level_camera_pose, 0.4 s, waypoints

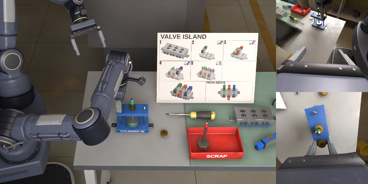R -75 1120 1132, 0 100 0, -13 0 -99, 37. L -208 1059 1420, 35 65 -67, -91 6 -41, 110. Base. Camera 2037, 0 68 73, 100 0 0
R481780533500600500487500401037 L448765605535565433409506459110 B500500500

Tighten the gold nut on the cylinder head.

R481780533500600500540500408000
